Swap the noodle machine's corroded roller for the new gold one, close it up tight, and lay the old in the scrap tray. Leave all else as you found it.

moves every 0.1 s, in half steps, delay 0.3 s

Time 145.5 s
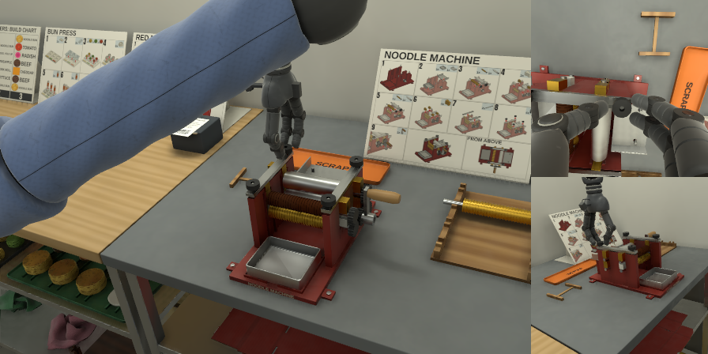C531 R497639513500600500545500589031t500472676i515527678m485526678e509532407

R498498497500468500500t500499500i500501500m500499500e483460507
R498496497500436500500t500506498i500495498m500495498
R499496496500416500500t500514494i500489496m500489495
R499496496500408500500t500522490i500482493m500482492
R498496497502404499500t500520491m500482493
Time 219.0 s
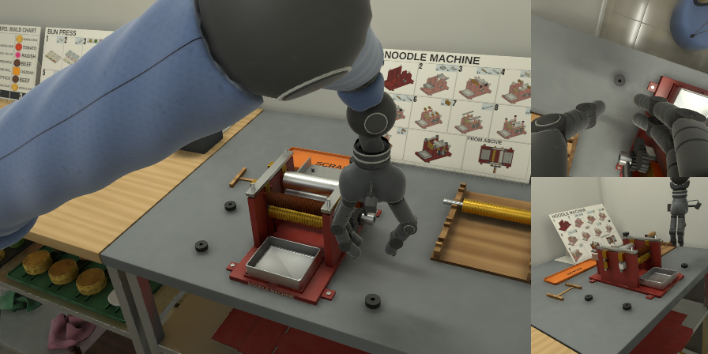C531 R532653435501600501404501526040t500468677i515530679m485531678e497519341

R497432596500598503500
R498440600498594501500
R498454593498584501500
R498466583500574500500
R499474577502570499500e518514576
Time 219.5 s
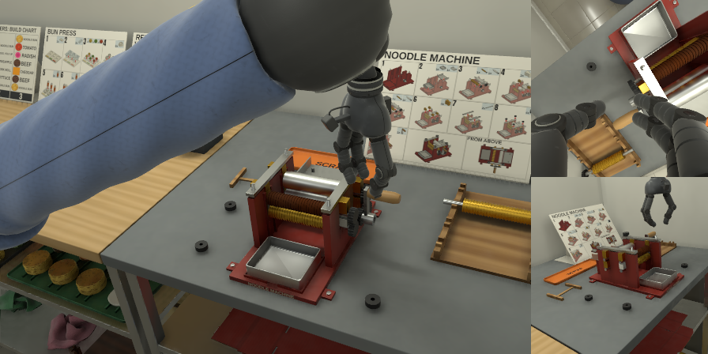C531 R533629459500600500469500595040t500468677i515530678m485531678e503523352

R499480574500566500500e508498580
R499486574500564500500e506496580
R500496572502562499500e501494573
R500512559502558499500e489476564
R500522544503550500500e482466554
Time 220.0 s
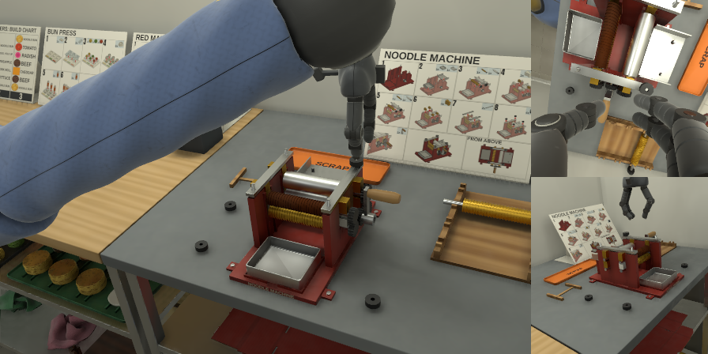C531 R533622481500600499535501594040t500468677i515530678m485531678e508527373

R499526523503530500500e483468534
R499524506e487478517
R498514497e496492505
hold
R498496497502500499500
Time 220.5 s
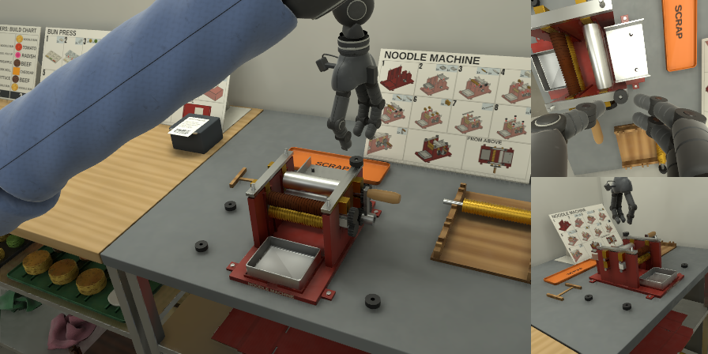C531 R534627493500600499570501572040t500468677i515530678m485531678e505519390

hold
hold
R499502498500514500500t500501500i500499500e499500508
R498512497500530500500t500505499i500496499m500497499e495494513
R496520498500544500500t500502500i500499500m500498500e504510509
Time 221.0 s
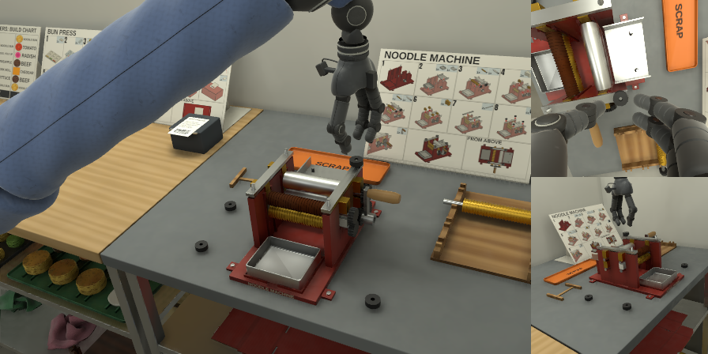C531 R534628493500600499570500572040t500468677i515530678m485531678e504517390

R496524498502552499500t500504499i500496499m500496500e517532503
R497528500503546500500t500499500i500501500m500499500
R496530498501534502500t500504500i500496500m500497500
R496528498500518500500t500509500i500494500m500490500
R496522498t500502500i500498500m500498500
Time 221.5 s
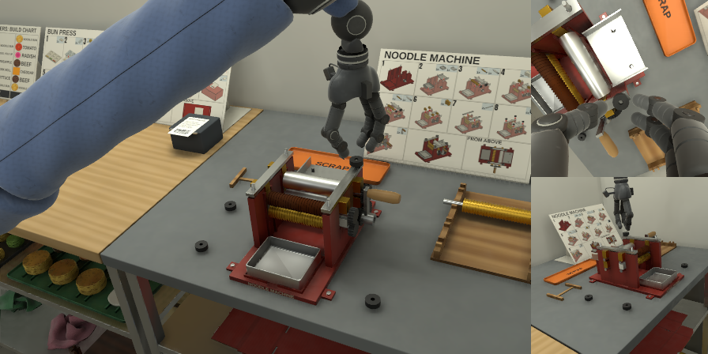C531 R534634493500600500590500544033t500471676i515527678m485528678e504518390

R496510498t500512496i500490497m500490497
Rt500499500i500495500m500495500
Rm500501501
Rt500507498i500496499m500495499
Rt500521492i500487495m500486494
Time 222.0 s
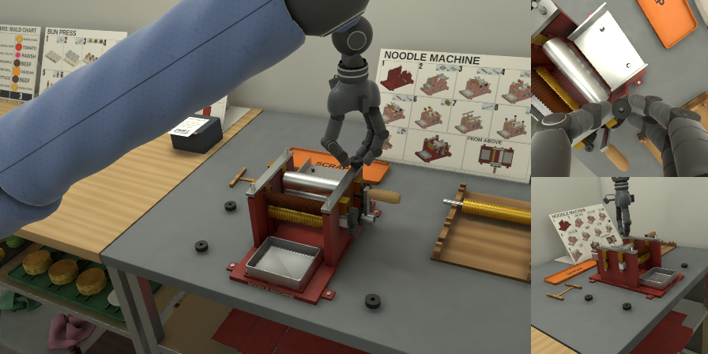C531 R533640494500600500594500534023t500477676i515523677m485522677e507524390

Rt500531485i500479490m500477490
R498496497500496500500t500524489i500483493m500481493
R499496496500472500500t500522490i500484494
R499496496500446500500t500524489i500482493m500479492
R499496496500422500500t500527487i500480492m500478491e486472518
R499494496500408500500t500528486i500479491m500478491
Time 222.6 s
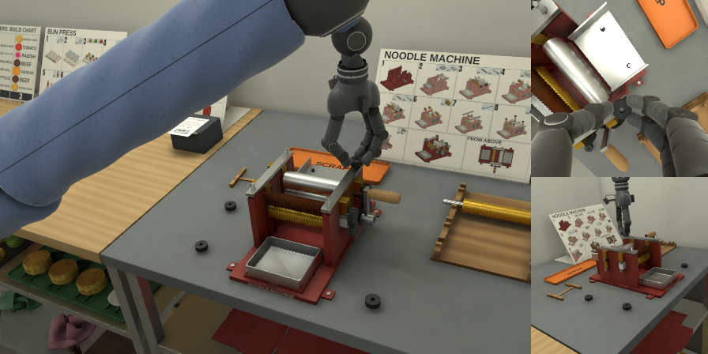C531 R533640493500600500594500535017t500480675i515519677m485521677e507524390

R499494498502400499500i500478491m500480492
R499494498502400499500t500527487m500481492e478464521
R500494497500400500500t500526487i500479492
R499494498500400500500
R499494498500400500500
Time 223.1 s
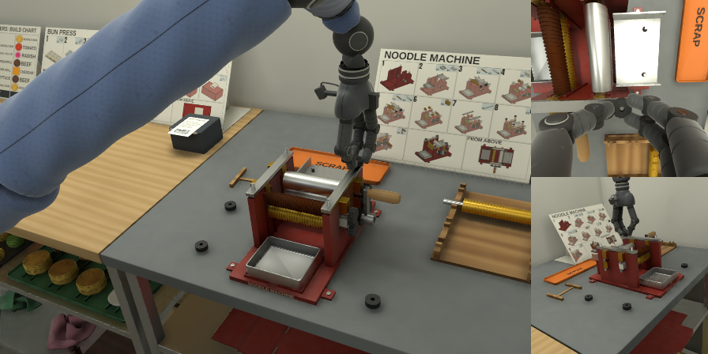C531 R534640493500600500549500587015t500481675i515519677m485518677e503516392

R498494497502400499500e474466529
R498494497502402499500t500525488i500480492m500482492
R498494497502402499500
R498494497500400500500e471470538
R498494497500400500500
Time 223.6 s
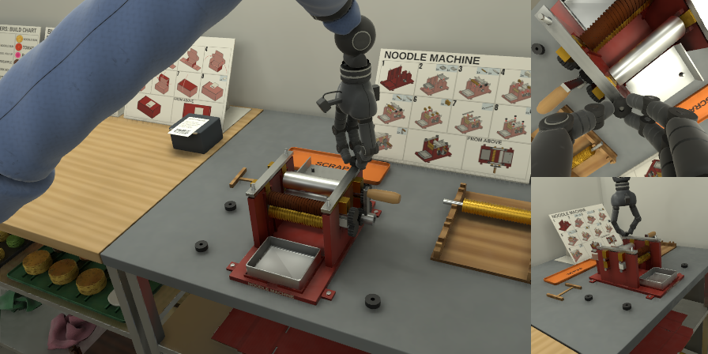C531 R535640493500600500461500592015t500481675i515519677m485518677e496505398

R496494498500402500500
R496494498502402499500e470474541
R498494497502400499500
R496494498502400499500
R496494498500402500500
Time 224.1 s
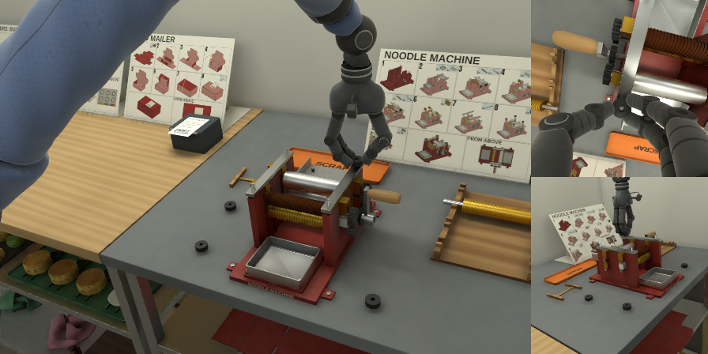C531 R535640493500600500406500534015t500481675i515519677m485518677e487495406

R498494497500402500500
R498494497502402499500e466484549
R496494495502402499500
R496494495502400499500
R496494495502400499500
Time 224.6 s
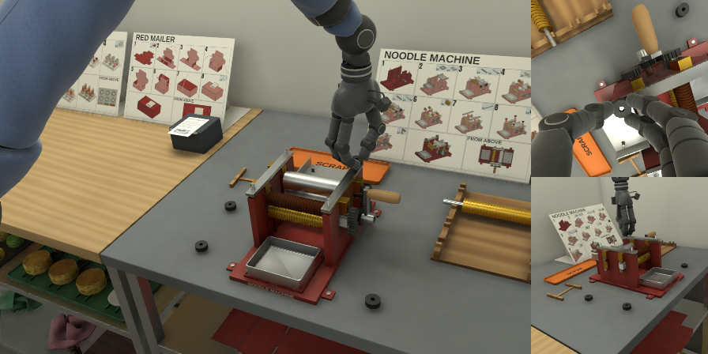C531 R535640494499600500421499439015t500481675i515519677m485518677e477487417

R496492495502402499500
R496494495500402500500
R498494497500402500500e469502559
R498492497502402499500e473504549
R496494495502400499500e493508525
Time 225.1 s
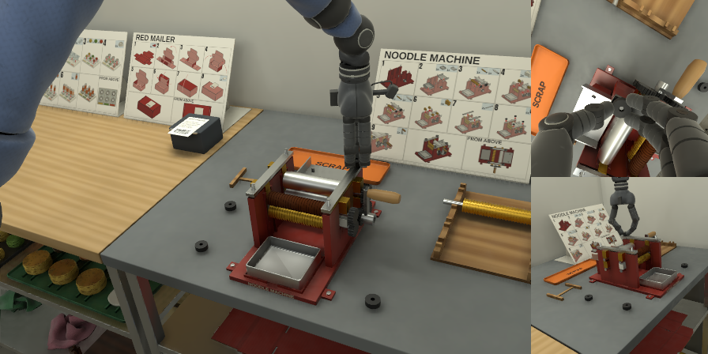C531 R534640494500600500491500400015t500481675i515519677m485518677e466482428

R498494494502402499500e507508507
R499494496500402500500e512510503
R498494497500408500500e512510503
R498494497500440500500
hold
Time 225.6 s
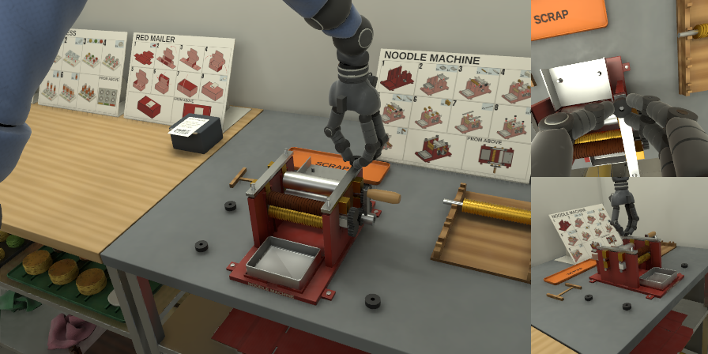C531 R533640494500600500573500432015t500481675i515519677m485518677e460481436

hold
hold
R499492498t500513495i500490497m500491497e519512492
R499490498500504500500t500501500i500499500m500499500e526512481
R500490500500518500500t500499500i500501500m500501500e542516462
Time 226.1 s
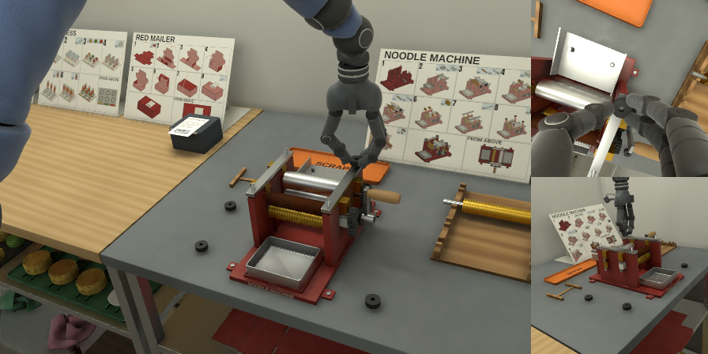C531 R533640494500600500598500479015t500481675i515519677m485518677e459480437

R500490500500540500500t500498500i500502500m500502500e556520445
R500492500500566500500t500497499i500504499m500503499e557526446
R500494500500588500500t500496500i500505500m500505500
R500496500499600498500t500494500i500506500m500506500
R500498500499602498500i500504501
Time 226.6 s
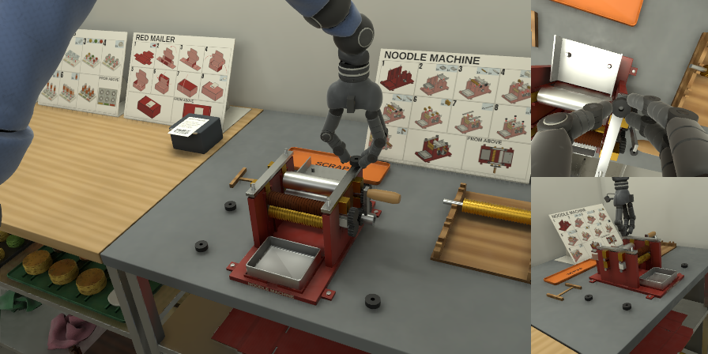C531 R534639494499600500594501465020t500478676i515521678m485521678e466482428

R500498500500600500500t500497501
R499498498500600500500
R499496496500600500500
R499496496500600500500
R499496498498598501500
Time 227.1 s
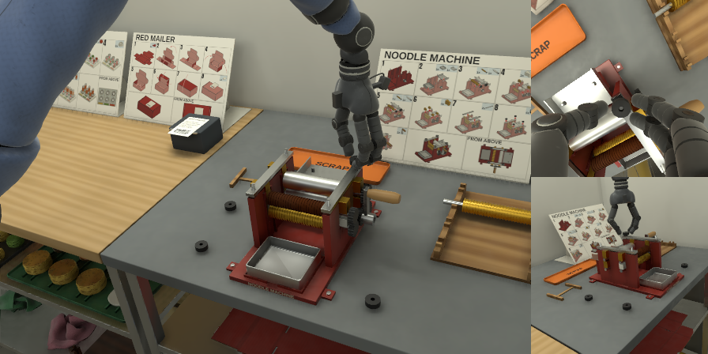C531 R534639494500600500533500406033t500471676i515527678m485527678e478487415

R499498496498600501500
R498498497500600500500
R499498496500600500500e536542482
R499496496498600501500
R496496495498600501500
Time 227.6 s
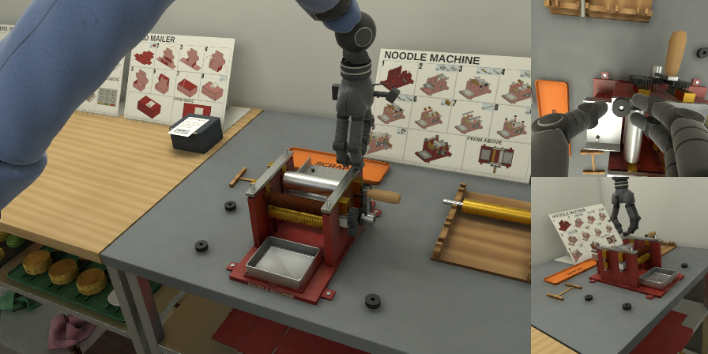C531 R535639494500600500444500417033t500471677i515527678m485527678e488496404

R496498498500600500500
R496498495500600500500
R496498495498598501500
R496496495498598501500e526544496
R496498498497594500500
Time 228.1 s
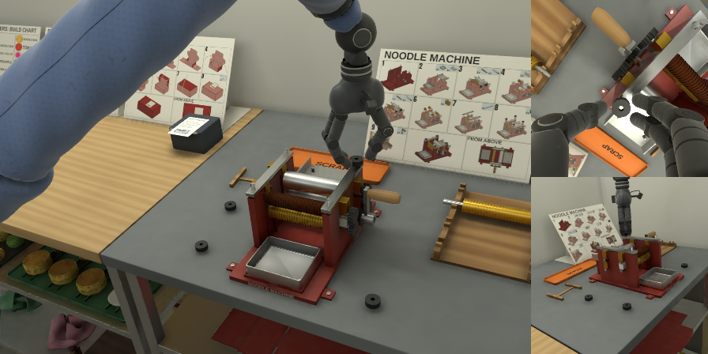C531 R535639493500600501400500495033t500471677i515527678m485527678e497507396

R496496498500588500500e516526501
R495498496500588500500
R495496496500594500500
R496498498500598500500e523544498
R496496498500598500500
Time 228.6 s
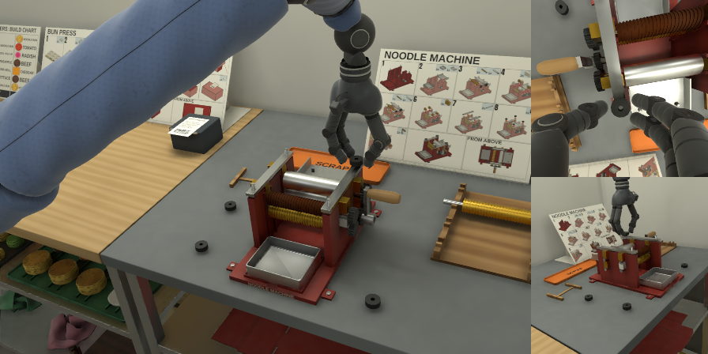C531 R534639493500600500432500573033t500471677i515527678m485527678e503516392

R494496499500600500500
R494498499500600500500
R494500499498600501500e518542504
R496498501500600500500t500501500i500499500
R496498501500600500500t500505500i500495500m500496501
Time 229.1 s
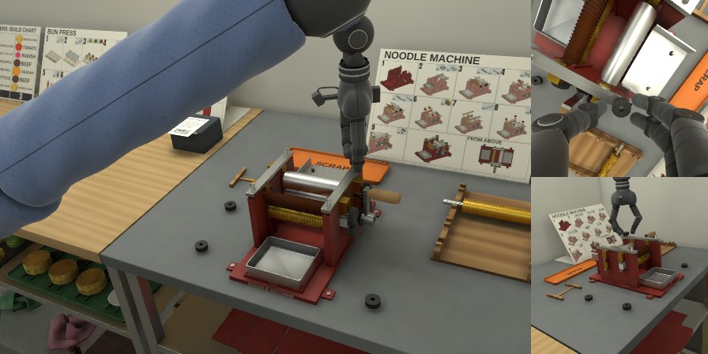C531 R534639493500600500515500599033t500471677i515527678m485527678e508525389

R497498500500600500500
R497500500500574500500t500505500i500495500m500496500e509524506
R499500498500534500500t500505500i500495500m500494500e500498510
R498498497500488500500t500505499i500496499m500496499e488468514
R496496495500448500500t500513495i500490497m500490497
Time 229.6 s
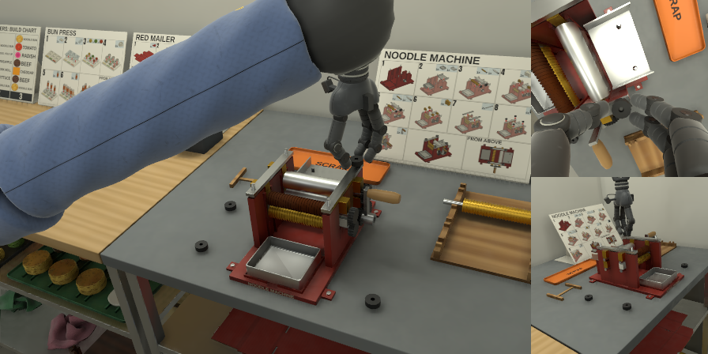C531 R533639493500600500588500548027t500475677i515524678m485525678e512535387

R498496497500424500500t500521491i500484494m500485494e484466512
R499496496502410499500t500517493i500487495m500487495
R499494496502402499500m500487496
R500494497500398500500t500514494i500490496m500489496
R500494497500398500500t500514495i500490497e481464521
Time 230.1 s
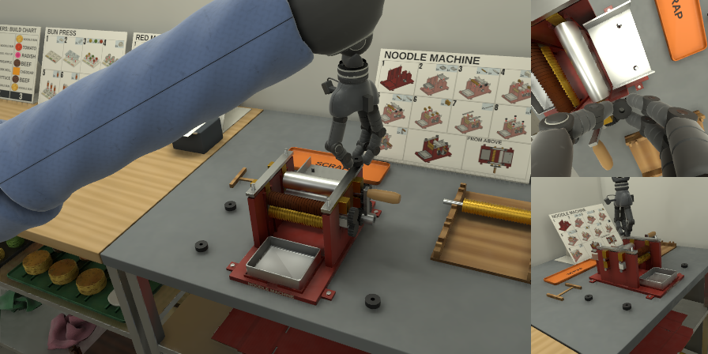C531 R533640493500600499579500562016t500480676i515519677m485520677e509528389

R500494497500402500500t500513495i500491497m500490497
R500494497500410500500t500512495i500492497m500491497e492484513
R500494497500410500500
R500496497502404499500t500511496m500491497
R499494498502398499500
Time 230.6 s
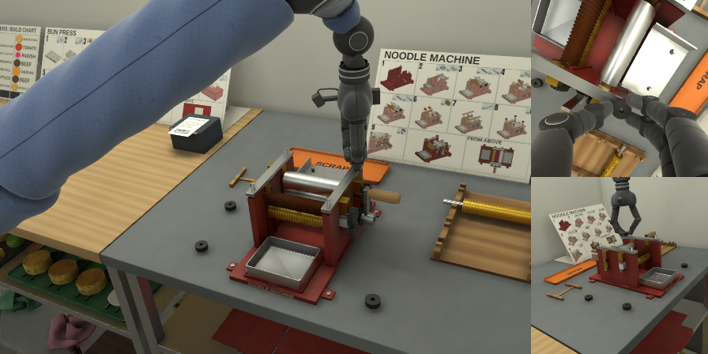C531 R534640493500600499499501600016t500480676i515518677m485519677e504517392

R500494500500396500500
R500496500500396500500e473464534
R499494498502398499500i500493498m500492497
R499494498502396499500
R499494498500396500500t500511496
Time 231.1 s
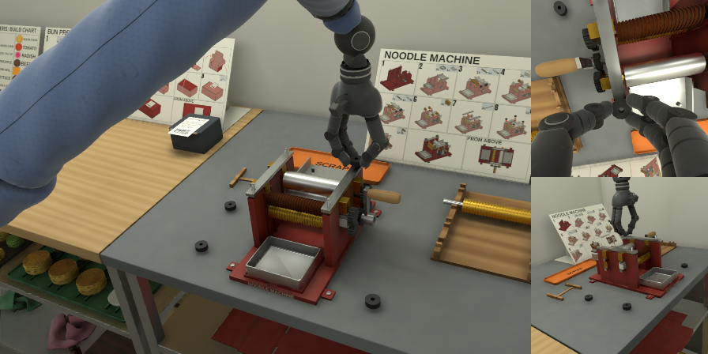C531 R535640493500600500421500562016t500480676i515519677m485519678e499509396

R498494501500396500500
R497494500502398499500t500510496e468470541
R497494500502398499500
R497494500502396499500
R497494500500396500500
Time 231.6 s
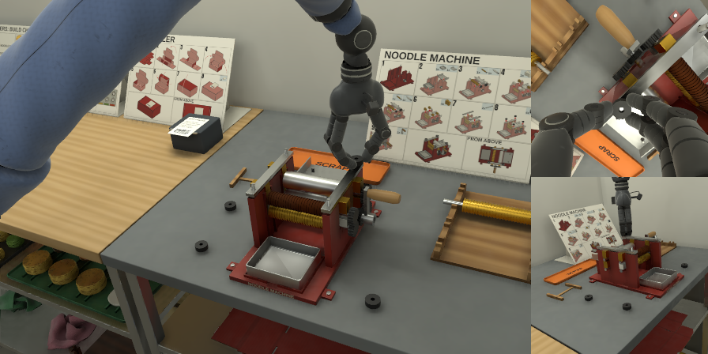C531 R535640494500600499404500471017t500480676i515519678m485520678e490499404

R496494498502396499500
R496494498502398499500
R496494498502398499500e465482550
R496494498500396500500
R496494498500396500500
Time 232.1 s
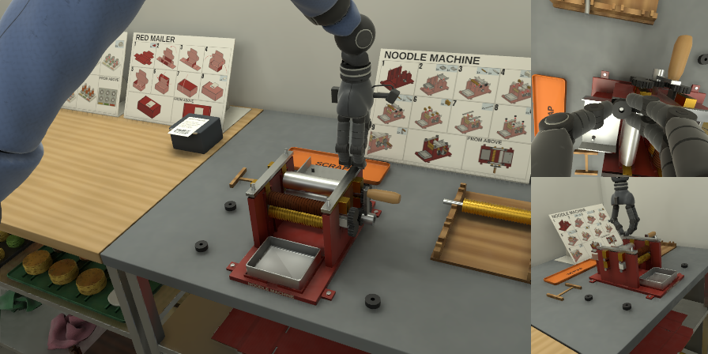C531 R535640494500600500468500405017t500480676i515519678m485520678e480489414

R496494498500396500500
R496494495502398499500
R496494495503398500500
R496494495501398502500
R498494497500422500500
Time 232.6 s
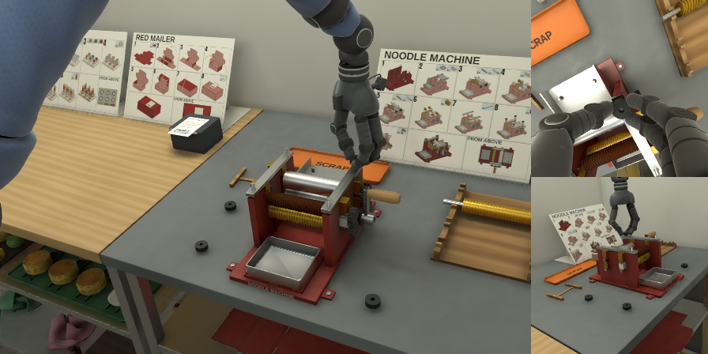C531 R534640494500600499559499419017t500480676i515519678m485520678e468483426

R498494497500462500500
hold
hold
hold
Rt500510497
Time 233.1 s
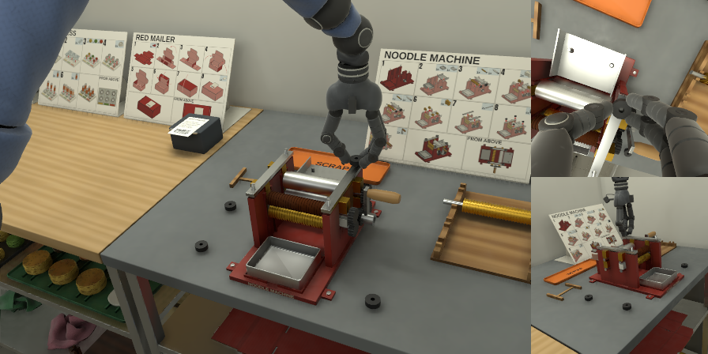C531 R533640494500600499598500479017t500480676i515519678m485520678e460481436

R499492498t500505499i500497499m500496499
R499492498502504499500t500499500i500501500m500501500e522510489
R499490498502520499500t500499500i500502500m500502500e542514462
R499490498500540500500t500498499i500503500m500503500e558522444
R499494498500566500500t500497499i500504500m500504500e559528448
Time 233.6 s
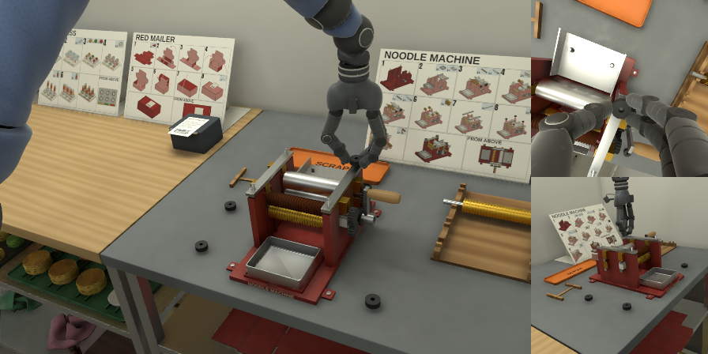C531 R534640494500600500598500478018t500479677i515519678m485520678e460481435

R500496500500588500500t500495500i500506500m500505500
R500496500500598500500t500494500i500506500
R498498501498600501500t500496500i500504500
R499496498498600501500t500499500
R500496497500600500500
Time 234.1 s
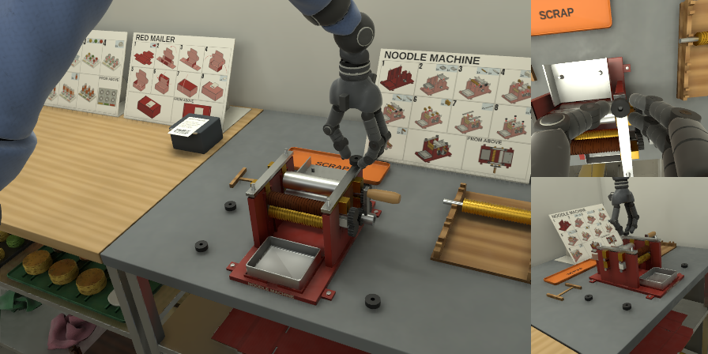C531 R534639494500600501572501430028t500474676i515524678m485525678e471484421

R499498496500600500500
R499498496499600498500
R499496498497600500500
R499496498498598501500
R498498497500598500500
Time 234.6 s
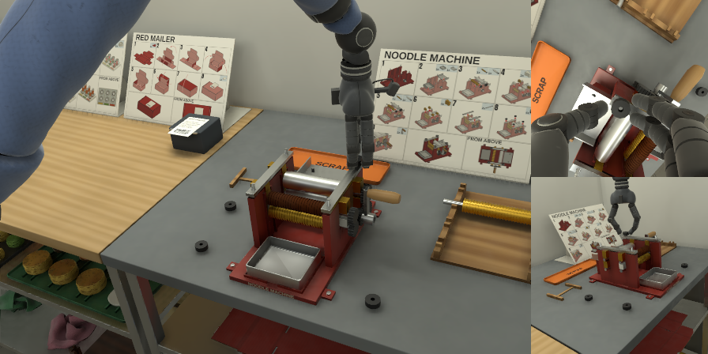C531 R535639494500600501496501400033t500472676i515527678m485527678e482491410

R499498496500600500500e538544480
R499496496500600500500
R498496497500600500500
R496496495500600500500
R495498494498600501500
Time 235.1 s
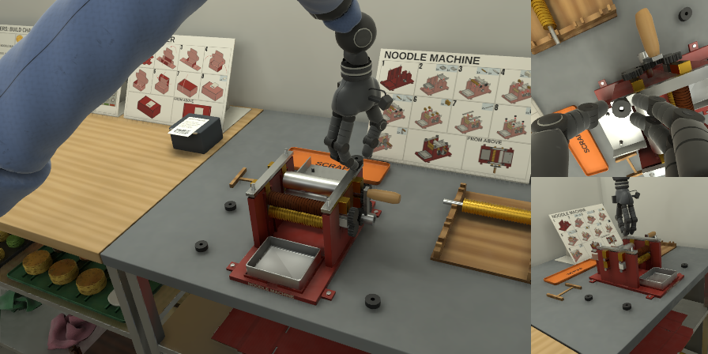C531 R535639494500600500418500442033t500472676i515527678m485527678e492500401

R495498496498600501500e530546493
R496498498498598501500
R498498497500592500500
R496496498500586500500e516528498
R495496496498588501500e511522505
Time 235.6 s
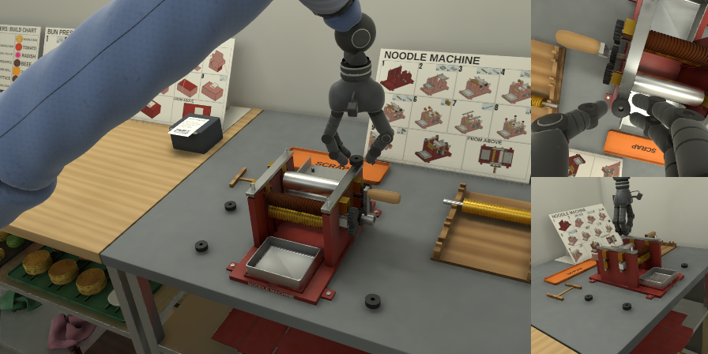C531 R535639493500600500405500531033t500472676i515527678m485527678e500511394

R495496496498594501500
R496498498500600500500
R496498498500600500500e524544495
R494496499500600500500
R494496499500600500500
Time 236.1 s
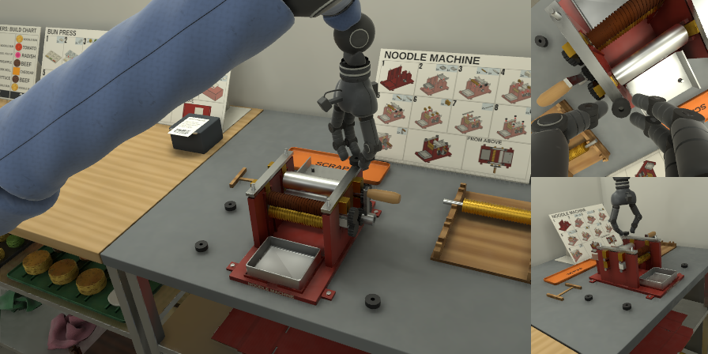C531 R534639493500600500469500595033t500472676i515527678m485527678e505519391

R494498499500600500500
R496498501500600500500e516540506
R497500500498600501500t500504500i500496500m500495500
R497498500498600501500
R497500500500574500500t500504500i500496500e511528505
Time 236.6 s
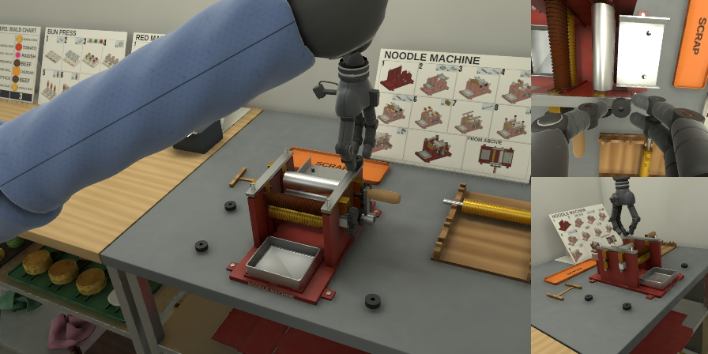C531 R534639493500600500557500582033t500472676i515527678m485527678e510530388

R496498498502534499500t500504500i500496500m500495500e500500507
R495498496500488500500t500504500i500496500e487466512
R498496497500448500500t500502499i500498499m500498499
R498496497500424500500t500512495i500491496m500491496e485468513
R499496496502410499500t500521490i500484493m500483493
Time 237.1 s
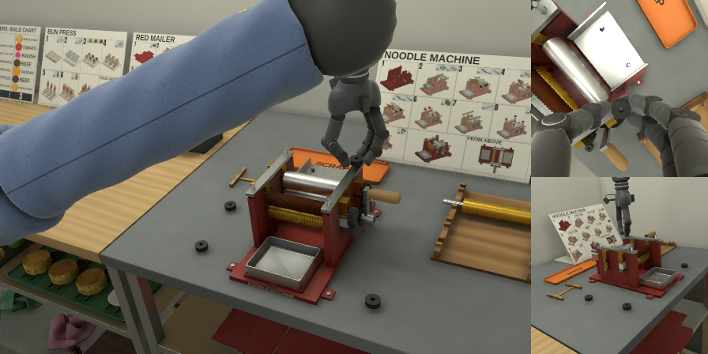C531 R533639493500600500594500535022t500477676i515522678m485522678e512535388

R499496496502402499500t500523490i500483494m500482493
R500494497500398500500t500524489i500483494m500480492e483466514
R500494497500398500500i500483494
R499494498500404500500m500481493
R499494498500410500500t500522490i500484494
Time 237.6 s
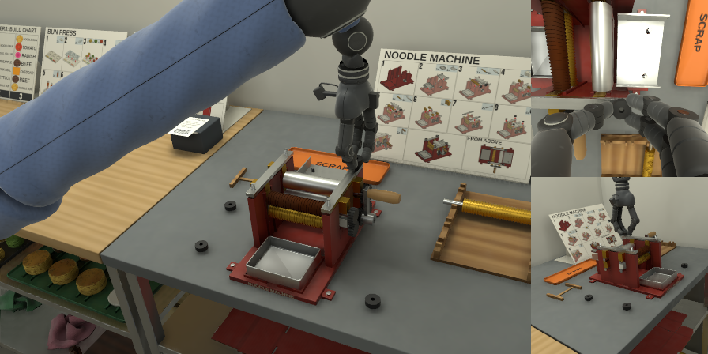C531 R534640493500600500552500586016t500480675i515519676m485519677e507524390

R499494498502408499500e491484511
R499494498502402499500t500521491i500485495m500482494
R500494497500398500500
R499494498500396500500t500520491i500486495m500484493
R499494498500396500500t500519492i500487495m500484494e473464531
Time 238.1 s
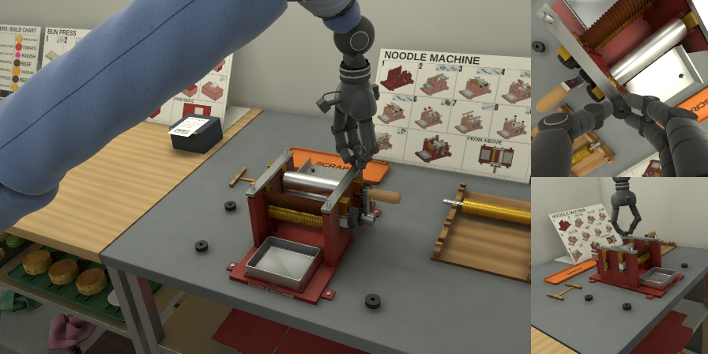C531 R534640493500600500458500591015t500480675i515518676m485518677e503515393

R499494498500396500500t500518493i500488496m500486495
R499494498502396499500t500517493i500489496
R499494498502398499500t500516493m500487495
R499494498502398499500t500516494i500490497e469468539
R497494500502396499500t500515494i500491497m500488495
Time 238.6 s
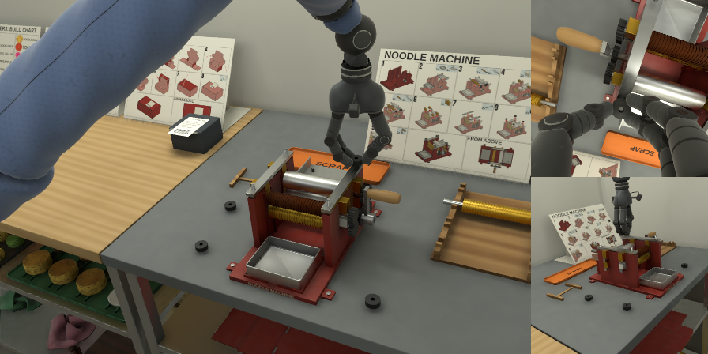C531 R535640493500600499404500528015t500480675i515518677m485518677e495505399

R497494500502396499500
R497494500502396499500t500514495m500489496
R499494498500398497500i500491497
R497494500500398497500t500513495i500492497
R496494498500396500500
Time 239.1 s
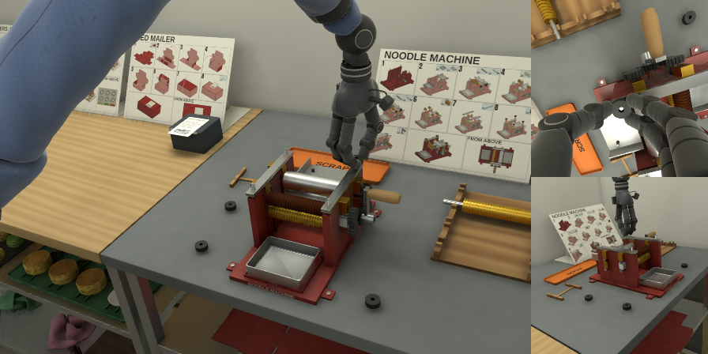C531 R535640494500600500428500431016t500480675i515519677m485518677e486495407

R496494498500396500500t500512495m500490496e466482552
R498494497502398499500t500511495i500493497
R498494497502396499500i500493498
R498494497500396500500
R498494497500398500500t500513495i500492497m500489496
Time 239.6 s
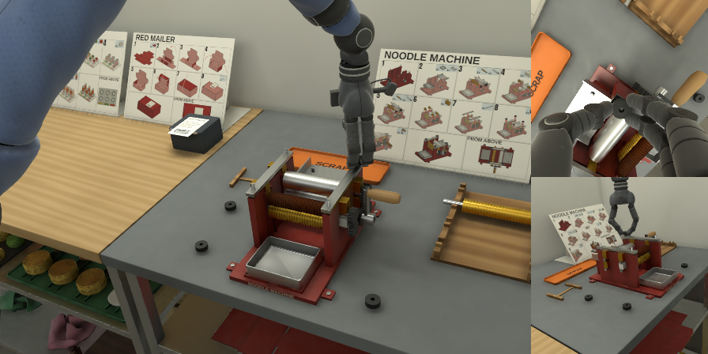C531 R534640494500600499505499400016t500480676i515519677m485519678e475487418

R498494497503398500500t500514495i500491497m500488496e467496553
R498492497503396500500t500514494
R498492497502422499500t500516494i500490497m500487495
R499494498500464500500t500515494
hold
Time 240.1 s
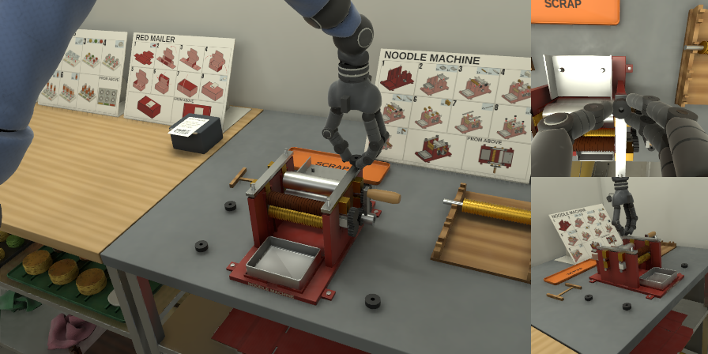C531 R534640494500600500589500455016t500480676i515519677m485519677e464482431

Rt500514495i500491497m500488496
Rt500513495i500492497m500489496
Rt500506498i500496499m500495498e516510496
R499492498t500500499i500501500m500501500
R499490498502514499500t500499500i500502500m500502500e533512471
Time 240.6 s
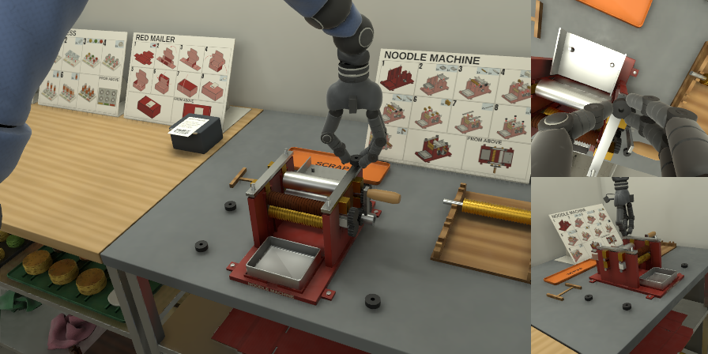C531 R534640494500600499598500479016t500480676i515519677m485518678e460481436

R500490500502532499500t500498500i500503500m500503500e555520446
R499492498500558500500t500497500i500504500m500503500e563526440
R499496498500584500500t500495500i500505500m500505500
R500496500500598500500t500494500i500505500m500505500
R498496501498602501500t500497500
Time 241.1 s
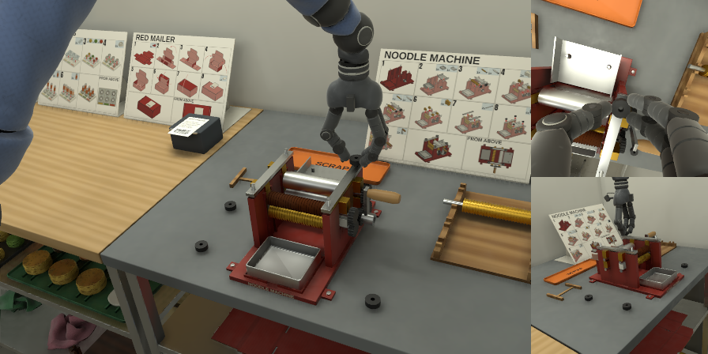C531 R534638494500600500593500464022t500477676i515521677m485522678e465481428

R500496500498604501500
R499498498500602500500
R499498496500602500500
R499496496500602500500
R499496498500602500500
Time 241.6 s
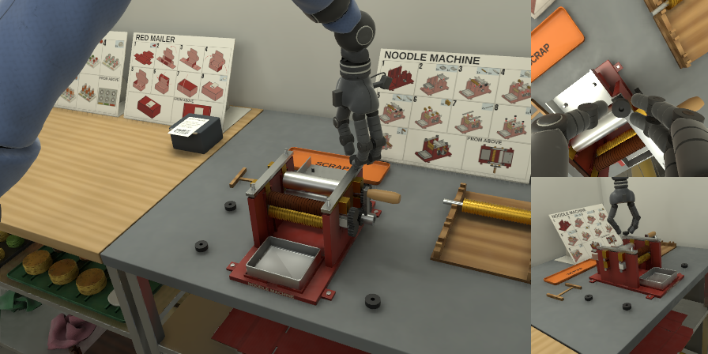C531 R534638494499600500538500407032t500471676i515526678m485527678e477487415

R500498497497602500500
R499498496498604501500
R498498497500604500500e538544480
R498498494500602500500
R496498495498602501500
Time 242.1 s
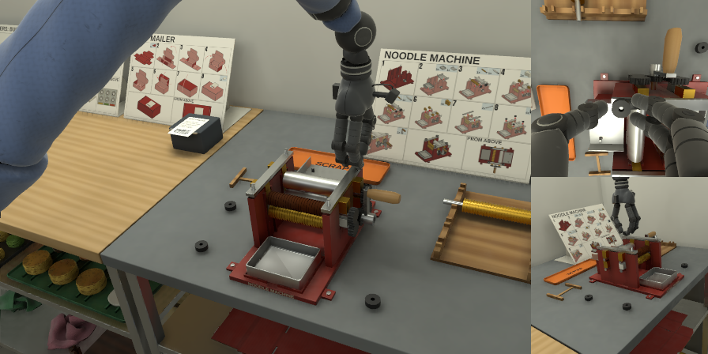C531 R535638494500600500439500421032t500472676i515527678m485527678e488496404

R498498497498602501500t500504500i500496500m500495500
R496500495498602501500
R496500498500576500500
R498500497499536498500t500504500i500496500m500495500
R499498498499484498500i500496500
